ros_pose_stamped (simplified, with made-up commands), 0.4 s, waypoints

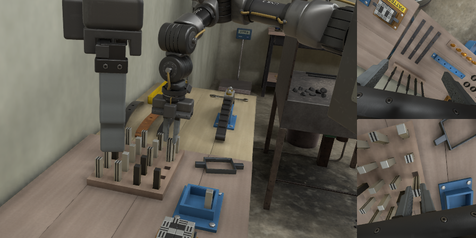R 457 -396 123, 0 0 -100, -93 38 0, 16. L 613 156 407, 0 0 -100, 0 100 0, 110. Base. Camera 608 494 537, -17 -91 -36, -98 16 8
right_pose: {position: {x: 0.4574, y: -0.3959, z: 0.1235}, orientation: {x: -0.557, y: 0.830, z: -0.001, w: 0.002}}
right_gripper: {position: 0.0159}
left_pose: {position: {x: 0.6131, y: 0.1556, z: 0.4068}, orientation: {x: 0.000, y: -1.000, z: 0.000, w: 0.000}}
left_gripper: {position: 0.1100}
base: {forward: 0.0000, left: 0.0000, turn_left: 0.000}

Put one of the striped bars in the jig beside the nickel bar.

right_pose: {position: {x: 0.4124, y: -0.2532, z: 0.1620}, orientation: {x: -0.557, y: 0.831, z: 0.000, w: 0.002}}
right_gripper: {position: 0.0127}
left_pose: {position: {x: 0.6133, y: 0.1558, z: 0.4063}, orientation: {x: 0.000, y: -1.000, z: 0.000, w: 0.000}}
base: {forward: 0.0001, left: 0.0000, turn_left: 0.000}
